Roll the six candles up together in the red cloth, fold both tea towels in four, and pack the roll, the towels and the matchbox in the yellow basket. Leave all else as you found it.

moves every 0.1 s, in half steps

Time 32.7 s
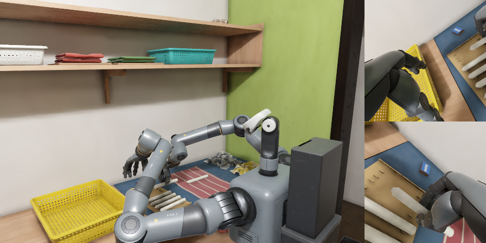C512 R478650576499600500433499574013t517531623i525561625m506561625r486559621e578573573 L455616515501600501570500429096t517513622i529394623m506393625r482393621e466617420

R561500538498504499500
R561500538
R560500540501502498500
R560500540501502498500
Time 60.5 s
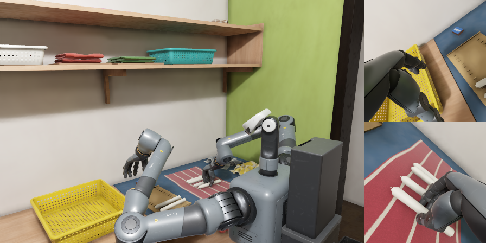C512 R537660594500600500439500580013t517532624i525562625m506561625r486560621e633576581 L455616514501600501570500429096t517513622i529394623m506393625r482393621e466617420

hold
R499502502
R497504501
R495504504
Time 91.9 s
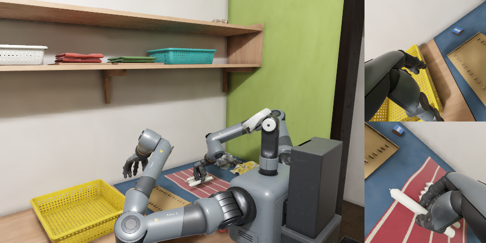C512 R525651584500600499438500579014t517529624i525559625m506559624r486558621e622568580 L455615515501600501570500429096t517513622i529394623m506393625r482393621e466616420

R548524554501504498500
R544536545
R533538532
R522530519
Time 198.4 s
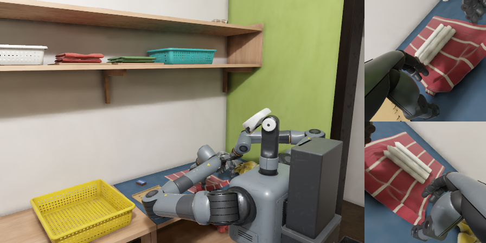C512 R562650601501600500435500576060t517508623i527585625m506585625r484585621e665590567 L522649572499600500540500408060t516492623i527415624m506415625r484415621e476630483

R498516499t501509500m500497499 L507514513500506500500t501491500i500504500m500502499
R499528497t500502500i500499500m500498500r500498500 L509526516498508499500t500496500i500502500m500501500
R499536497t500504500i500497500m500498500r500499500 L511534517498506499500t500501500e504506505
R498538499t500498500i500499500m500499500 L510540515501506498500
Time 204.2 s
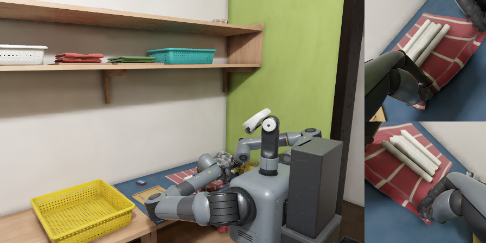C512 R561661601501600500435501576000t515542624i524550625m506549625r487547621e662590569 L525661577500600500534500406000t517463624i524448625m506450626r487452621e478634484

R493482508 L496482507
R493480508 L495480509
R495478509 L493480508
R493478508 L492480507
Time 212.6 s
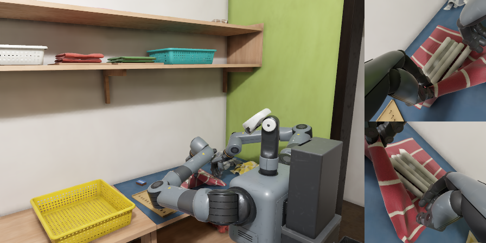C512 R549653606500600499430501572012t517532624i525561625m506561624r486561621e653586575 L516643590501600499533499406000t517463624i524448625m506450626r487452621e480624491

R481480526498498499500 L484494521
R481482526496500498500 L483494523496500498500
R480484528497500496500 L483494523
R479486530 L483496523496500498500
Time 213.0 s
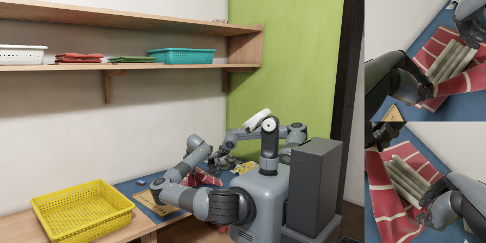C512 R545649612502600497430504571012t517532624i525561625m506561624r486561621e648585578 L512642594503600496533495406000t517463624i524448625m506450626r487452621e482622493

R479488530496500498500 L481500522497500496500
R479490530495500497500e471488511 L481500522497500496500
R479494530496500498500 L481502522496498498500
R478494531496500498500 L483504523496498498500
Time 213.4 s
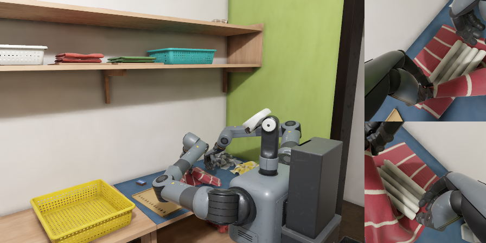C512 R540647619504600494430507571012t517532624i525561625m506561624r486561621e641583581 L508643599506600493533492406000t517463624i524448625m506450626r487452621e485620496

R478498531496500495500 L483506523495500497500
R478500531496500495500 L483508523495500497500
R478504531495500497500 L484510521497500496500
R478504531496500498500 L484512521497500496500
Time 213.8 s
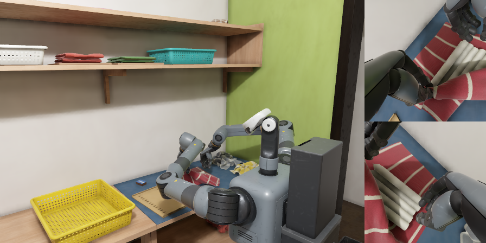C512 R536648626507599490430512571012t517532624i525561625m506561624r486561621e633583584 L505645604508599490533488406000t517463624i524448625m506450626r487452621e488618500

R479506530497500496500 L485512519495500497500
R479506530496500495500 L485514519495500497500
R479508530495500497500 L485516519497500496500
R479510530495500497500 L486516517497500496500
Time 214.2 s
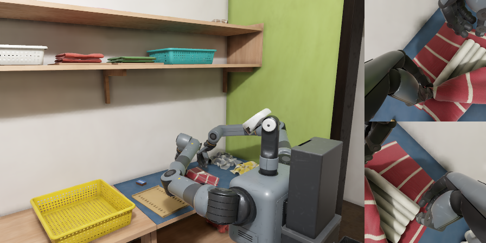C512 R532649632510599487431516570012t517532624i525561625m506561624r486561621e625584587 L502648608511598486533484407000t517463624i524448625m506450626r487452621e493617503

R479512530496500495500 L487516516496500498500
R482508524497500496500 L491514513496500498500
R489506517498500499500 L492510510
R494502506
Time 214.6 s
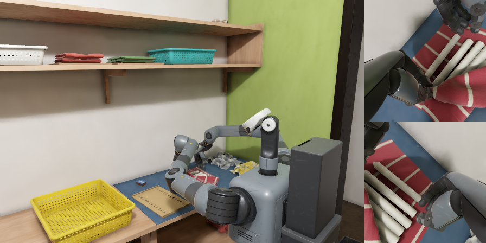C512 R528651637512598484431520569012t517532624i525561625m506561624r486561621e618587589 L500651611513598484532481407000t517463624i524448625m506450626r487452621e497616506

R499500502500500500500 L500500500500500500500
hold
hold
hold
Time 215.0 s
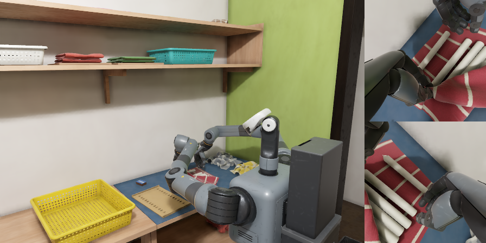C512 R528651637513598484431520569012t517532624i525561625m506561624r486561621e617587589 L500651611513598484532480407000t517463624i524448625m506450626r487452621e497616506

hold
hold
hold
R493500505502500501500
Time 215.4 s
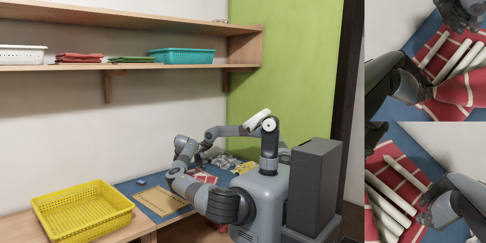C512 R528651637512598484431520569012t517532624i525561625m506561624r486561621e617587589 L500651611513598484532481407000t517463624i524448625m506450626r487452621e497616506

R483500514505500503500e484496500
R474502522506500506500
R468500528508500507500 L498500499
R465502531510500508500
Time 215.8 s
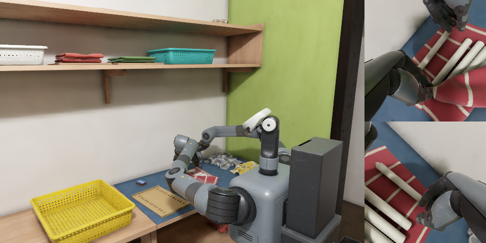C512 R523651642509599488430515570012t517532624i525561625m506561624r486561621e613588590 L500651611513598484532481407000t517463624i524448625m506450626r487452621e497616506

R465502531510500508500
R465504531510502508500
R465506531510502508500
R466512529511500506500
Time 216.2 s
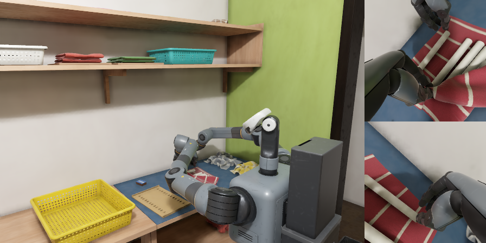C512 R513653650503600495430506571012t517532624i525561625m506561624r486561621e606591590 L500651611513598484532481407000t517463624i524448625m506450626r487452621e497616506

R468518526509500505500
R472528521506500506500
R477532517504500505500e478532502
R487532511504500502500e487530502
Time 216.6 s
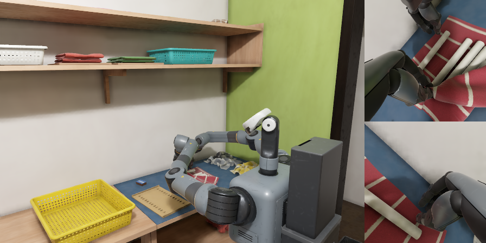C512 R508659654500600499430501571012t517532624i525561625m506561624r486561621e599597591 L500651611513598484532481407000t517463624i524448625m506450626r487452621e497616506

R497526505
R500514500
hold
hold
hold
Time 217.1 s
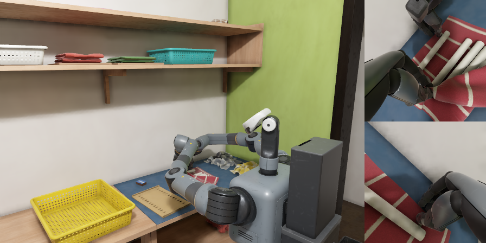C512 R508662655500600500430500571012t517532624i525561625m506561624r486561621e598600591 L500651611513598484532481407000t517463624i524448625m506450626r487452621e497616506

R504498497
R507498492
R509500487
R511500483
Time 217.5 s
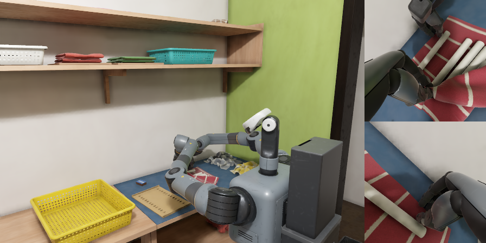C512 R508662654500600500430500571012t517532624i525561625m506561624r486561621e601598591 L500651611513598484532480407000t517463624i524448625m506450626r487452621e497616506

R514500483
R514500483
R513498484
R511498483
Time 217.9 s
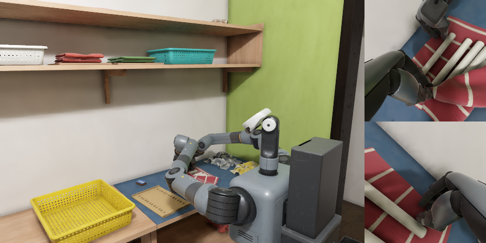C512 R512662650500600500430500571012t517532624i525561625m506561624r486561621e605596591 L500651611513598484532480407000t517463624i524448625m506450626r487452621e497616506

R512500482
R514500483
R513500484
R511500483
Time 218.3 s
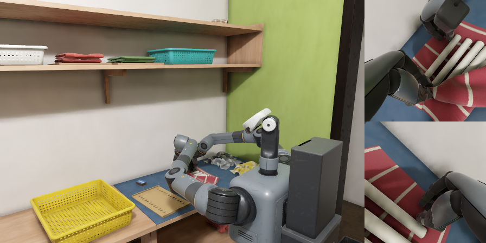C512 R515662646500600500430500572012t517532624i525561625m506561624r486561621e610594591 L500651611513598484532480407000t517463624i524448625m506450626r487452621e497616506

R512500482
R513498484
R509498487
R508500490
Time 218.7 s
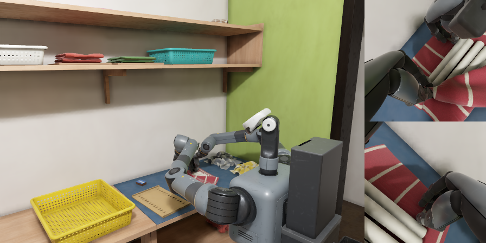C512 R517662643500600500430500571012t517532624i525561625m506561624r486561621e613592591 L500651611513598484532480407000t517463624i524448625m506450626r487452621e497616506

hold
hold
hold
hold
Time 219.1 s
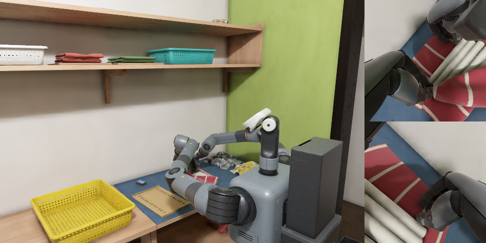C512 R518662642500600500430500571012t517532624i525561625m506561624r486561621e614592591 L500651611513598484532480407000t517463624i524448625m506450626r487452621e497616506

Re509522505
Re514538508
Re512538507
R500500500e511540506
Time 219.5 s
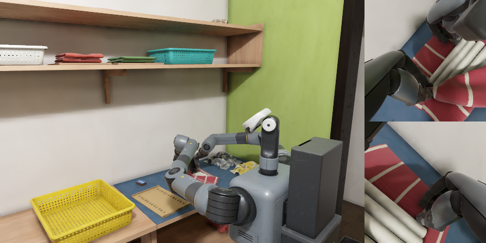C512 R517662642500600500430500571012t517532624i525561625m506561624r486561621e616598592 L500651611513598484532480407000t517463624i524448625m506450626r487452621e497616506

Re511540504
Re510540503
Re508540502
Re506540501
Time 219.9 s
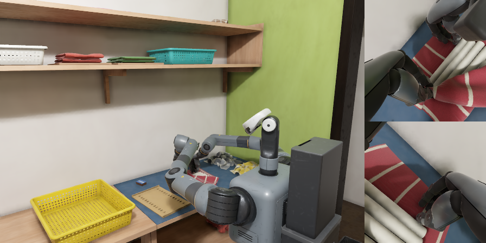C512 R517662642500600500430500571012t517532624i525561625m506561624r486561621e617607593 L500651611513598484532481407000t517463624i524448625m506450626r487452621e497616506

Re504542502
Re503546499 Le500500500
Re499550497
Re497546496
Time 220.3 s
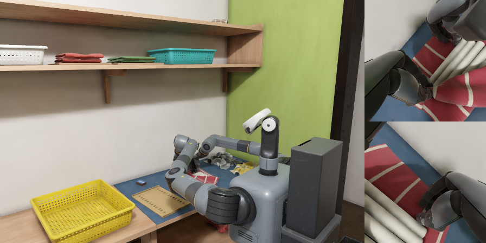C512 R517662642500600500430500571012t517532624i525561625m506561624r486561621e618617593 L500651611513598484532481407000t517463624i524448625m506450626r487452621e497616506

Re496546495
Re492550493
Re489550492
R502494501t500496500i500504500m500505500r500504500
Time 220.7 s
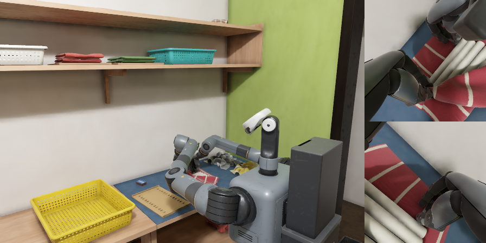C512 R517662642500600500430500571012t517532624i525561625m506561624r486561621e616627591 L500651611513598484532480407000t517463624i524448625m506450626r487452621e497616506

R504480505t500490500i501510500m500510500r499510500
R512462507502500501500t500487500i501513500m500513500r499510500
R522448505505500503500m500510500r499510500
R536446497510498508500
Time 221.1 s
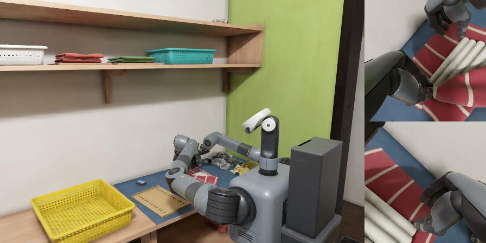C512 R519656643499600501430499571033t517522624i526572625m506572624r485571621e618625592 L500651611513598484532480407000t517463624i524448625m506450626r487452621e497616506

R551458482512498511500e573494492
R559470471516498513500e591494484
R562476466520498513500e600486475
R561480463520496513500
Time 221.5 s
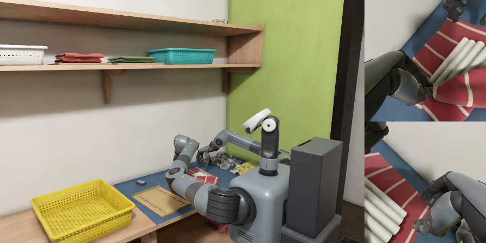C512 R530648640491599512430485570039t517519624i526575625m506575624r485575621e637623588 L500651611513598484532480407000t517463624i524448625m506450626r487452621e497616506

R559484459519496515500
R555488455517496514500e591458454
R549494452518494512500e579454452
R542498452519496511500
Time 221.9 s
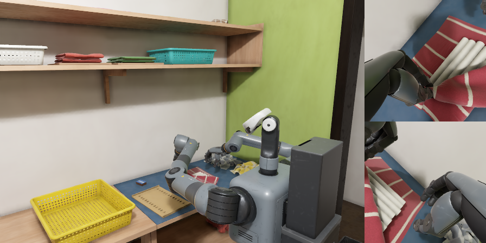C512 R544644629478593528431465563039t517519624i526575625m506575624r485575621e658614578 L500651611513598484532480407000t517463624i524448625m506450626r487452621e497616506

R532502454516496509500e548426454
R523506453512494507500e537460461
R522508455511492506500e539526467
R530510453514494508500
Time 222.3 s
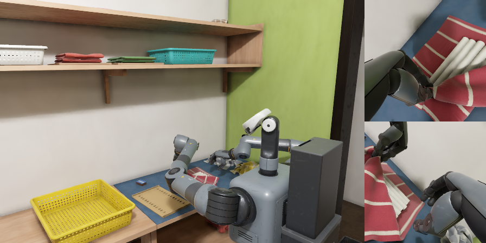C512 R549644620472589537431455556039t517519624i526575625m506575624r485575621e668608569 L500651610513598484532480407000t517463624i524448625m506450626r487452621e497616506

R539512446519496511500
R536522442519496511500
R527532442518496510500e538588427
R515534456512498507500e522576439
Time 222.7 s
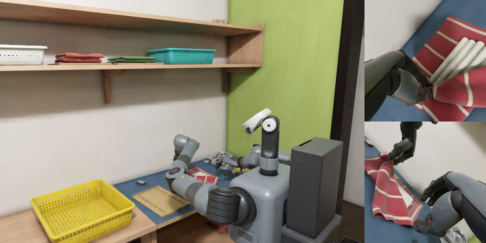C512 R556648609464580547433442546040t517519624i526575625m506575624r485575621e678629555 L500651610513598484532480407000t517463624i524448625m506450626r487452621e497616506

R506530472507500504500e511550460
R501520485504500502500
hold
hold
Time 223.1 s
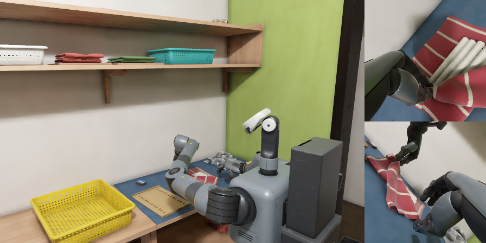C512 R557653604461576551435438543040t517519624i526575625m506575624r485575621e679636549 L500651611513598484532480407000t517463624i524448625m506450626r487452621e497616506

R500500500
Ri500501500
Rt512506500i501510500m500503501
Rt538523494i503531496m500515503r499510501
Rt551544480i505549486m500549497r497530500
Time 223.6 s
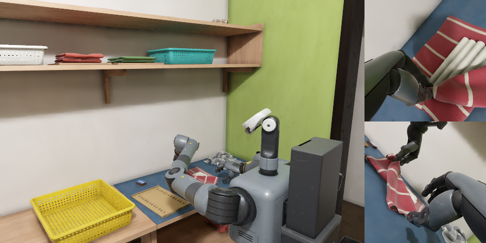C512 R557653604461576551434438543043t544532622i528596624m506586627r484582622e679636549 L500651611513598484532481407000t517463624i524448625m506450626r487452621e497616506

Rt539559464i506552475m500564483r495550490
Rt503563457i504532480m500550480r495550480
Rt488542470i502514488m500528481
Rt486520486i501507492m500512490
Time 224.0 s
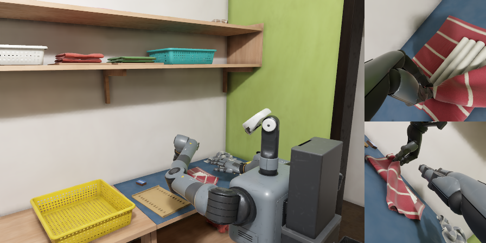C512 R557653604461576551434438543028t564599577i533638601m506648606r479636604e679636549 L500651611513598484532481407000t517463624i524448625m506450626r487452621e497616506

Rt491506497m500507493r499508493
R501500498t495503498r499506495
R505500491495500497500r499505495
R509502484489502494500t499501499
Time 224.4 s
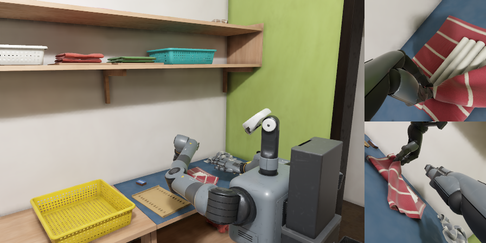C512 R558653602462578549434440545028t558603574i533642596m506653601r478644598e680635549 L500651611513598484532480407000t517463624i524448625m506450626r487452621e497616506

R516506475485502490500
R520508468480504487500
R518508467478504486500
R522506476483504486500e510416510
